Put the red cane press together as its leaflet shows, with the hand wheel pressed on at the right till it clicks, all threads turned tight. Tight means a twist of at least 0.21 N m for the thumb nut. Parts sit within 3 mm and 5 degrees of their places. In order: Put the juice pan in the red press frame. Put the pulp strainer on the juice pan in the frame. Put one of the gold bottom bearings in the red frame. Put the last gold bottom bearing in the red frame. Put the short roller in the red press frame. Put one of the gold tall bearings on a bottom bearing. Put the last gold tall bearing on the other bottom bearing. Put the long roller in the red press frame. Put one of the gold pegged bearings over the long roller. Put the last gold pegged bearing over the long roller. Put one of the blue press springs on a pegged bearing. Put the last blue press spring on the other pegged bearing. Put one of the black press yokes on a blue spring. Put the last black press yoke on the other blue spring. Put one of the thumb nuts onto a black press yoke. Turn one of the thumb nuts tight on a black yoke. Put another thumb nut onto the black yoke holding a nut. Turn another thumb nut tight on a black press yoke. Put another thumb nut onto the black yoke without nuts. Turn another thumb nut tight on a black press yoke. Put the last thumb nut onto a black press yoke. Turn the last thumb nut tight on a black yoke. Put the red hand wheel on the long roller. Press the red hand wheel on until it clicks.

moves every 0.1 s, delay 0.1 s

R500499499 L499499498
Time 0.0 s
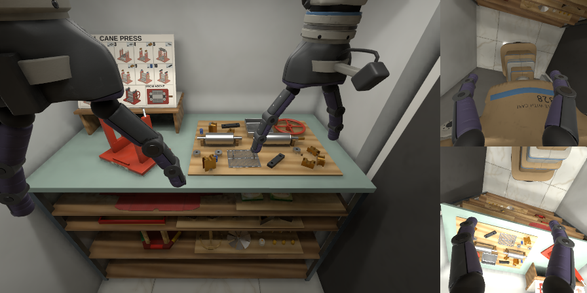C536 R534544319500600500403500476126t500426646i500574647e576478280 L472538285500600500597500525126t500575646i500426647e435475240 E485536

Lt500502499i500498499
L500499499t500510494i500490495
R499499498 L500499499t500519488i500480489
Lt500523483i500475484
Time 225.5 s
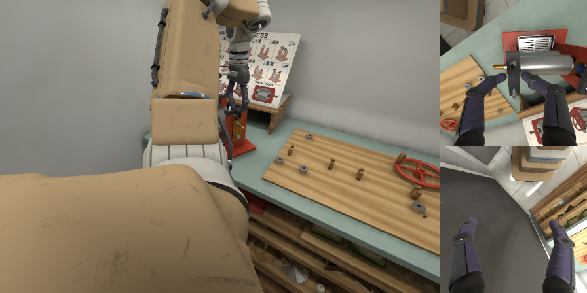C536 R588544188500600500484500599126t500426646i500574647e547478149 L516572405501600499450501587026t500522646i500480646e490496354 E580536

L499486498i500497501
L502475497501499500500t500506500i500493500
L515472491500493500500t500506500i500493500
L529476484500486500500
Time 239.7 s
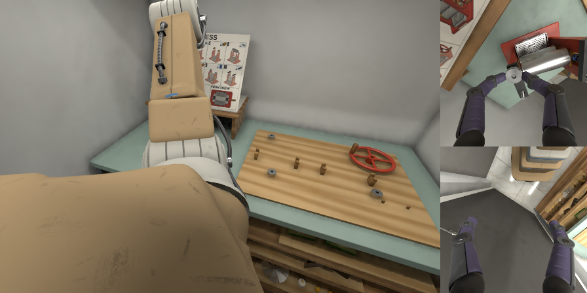C536 R588544188500600500484500599126t500426646i500574647e547478149 L463567417500600500534500406024t500521646i500480646e481507361 E580536

L500499500501557500500t500492497i500512496
L500499500501558500500t500491497i500513496
L500499500500558500500t500490497i500515495
L501498499500557500500t500489497i500516495
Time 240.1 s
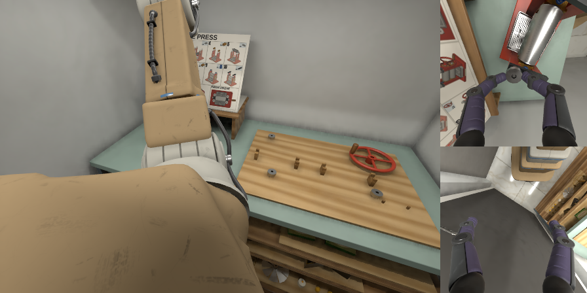C536 R589544188500600500484500599126t500426646i500574647e547478149 L463567418500600500451500413024t500521645i500481646e478501357 E580536

L501498499500556500500
L501498499500558499500i500515495
L501499498500558499500t500489496
L500499498501557500500
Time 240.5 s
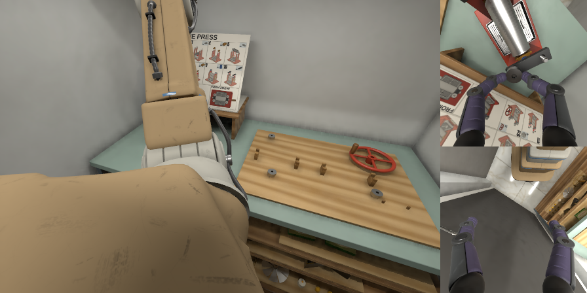C536 R589544188500600500484500599126t500426646i500574647e547478149 L464567418500600499402500482023t500521646i500481646e478498355 E580536

L500499498501557500500
L500499497500557500500
L500499497500558500500
L500499497500556499500
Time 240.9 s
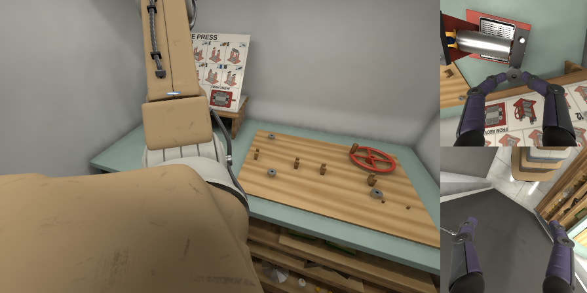C536 R589544188500600500484500599126t500426646i500574647e547478149 L464567418500600499423500563023t500521646i500481646e478496353 E580536

L499499497500558499500
L499499497500558500500
L499499497500557500500
L498498498500557500500
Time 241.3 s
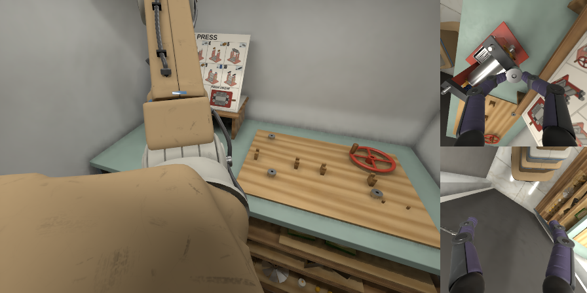C536 R589544188500600500484500599126t500426646i500574647e547478149 L465567417499600499498501600023t500521646i500481646e479495352 E580536

L498499498500558499500
L498499498500558499500e496509506
L497499498500558500500
L497499499500558500500
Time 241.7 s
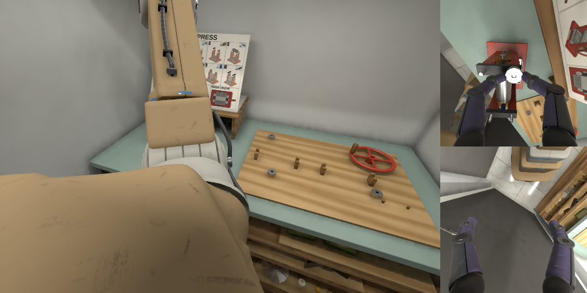C536 R588544188500600500484500599126t500426646i500574647e547478149 L464567417499600499567501574023t500521646i500481646e478497354 E580536

L498498499500557499500
L498499499500557499500
L498499500500558499500t500490497i500514495
L498499500500552500500t500495499i500507498
